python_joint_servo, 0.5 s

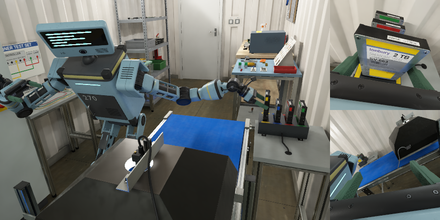R joints 70 44 -14 121 -60 65 -15, 429 -128 348, 2 99 -12, 96 -6 -28, 110. L joints -22 34 106 70 -135 49 0, -154 940 159, 1 88 -48, 100 -2 0, 101. Torso joints 376. Base. Camera 1166 868 667, -85 -35 -39, -36 93 -6
right.servo_j([1.225, 0.761, -0.248, 2.112, -1.047, 1.132, -0.256])
right.gripper.move(0.110)
left.servo_j([-0.393, 0.590, 1.854, 1.229, -2.362, 0.852, -0.008])
left.gripper.move(0.101)
torso.move(0.376)
base.move(0.000, 0.000, 0.000)

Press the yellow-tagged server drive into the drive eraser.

right.servo_j([1.224, 0.760, -0.248, 2.110, -1.047, 1.133, -0.257])
left.servo_j([-0.358, 0.574, 1.815, 1.205, -2.365, 0.797, -0.027])
left.gripper.move(0.091)
